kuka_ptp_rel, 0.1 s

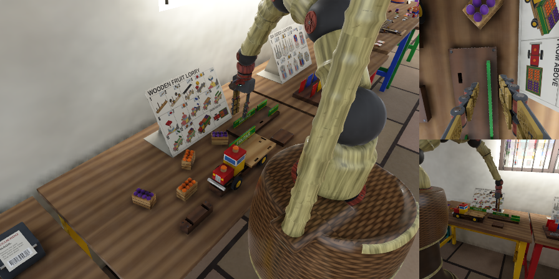R joints 21 48 28 66 0 37 53, 669 -245 95, 0 0 -100, 96 28 0, 37. Torso joints 387. Base. Camera -237 570 871, 64 -46 -62, -55 -83 4

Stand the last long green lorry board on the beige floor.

PTP_REL {A1 -0.06, A2 0.44, A3 0.07, A4 -0.21, A5 0.00, A6 -0.29, A7 0.06}
